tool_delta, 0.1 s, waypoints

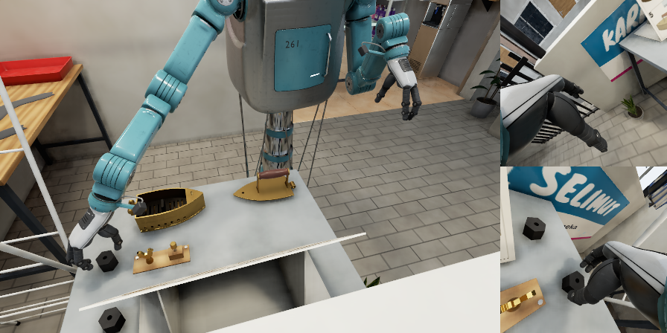R -361 569 343, 0 100 0, -73 0 -68, 53, tips 15 13 124, 21 82 126, 4 81 126. L 428 377 720, 0 100 0, -37 0 93, 96, tips 15 12 123, 21 -106 124, 4 -106 125. Base. Camera 618, -1 65 76, 100 1 0

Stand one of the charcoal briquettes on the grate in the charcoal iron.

R500500514500500500489t500503500i500494500m500493500 B500500500
